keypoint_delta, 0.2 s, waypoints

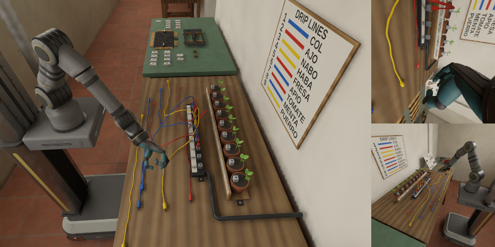R -109 661 431, 4 64 -77, 99 7 11, 12, tips 14 22 90, 14 57 92, 6 37 62. Base. Camera 1613, 0 70 71, 100 0 0

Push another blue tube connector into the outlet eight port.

R459519451496501502487500499t501500500m500500500 B500500500
